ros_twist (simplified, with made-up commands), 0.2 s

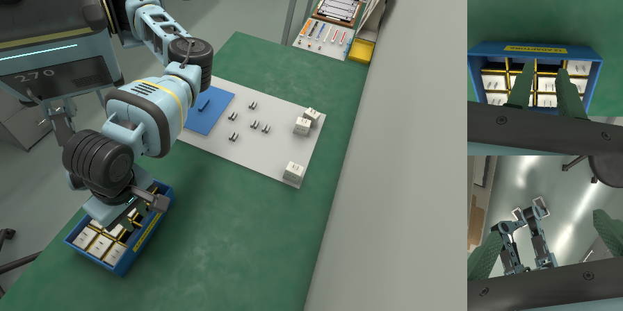R 280 -298 258, 0 0 -100, -26 -97 0, 110. L 630 92 142, 1 0 -100, 49 -87 1, 27. Base. Camera 908 152 682, -51 29 -81, 43 90 5

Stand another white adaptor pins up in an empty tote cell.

right_twist: {linear: {x: 0.000, y: 0.000, z: 0.000}, angular: {x: 0.00, y: 0.00, z: 0.00}}
right_gripper: {position: 0.110}
left_twist: {linear: {x: -0.064, y: 0.229, z: -0.001}, angular: {x: -0.02, y: 0.01, z: -0.52}}
left_gripper: {position: 0.027}
cmd_vel: {linear: {x: 0.000, y: 0.000}, angular: {z: 0.00}}
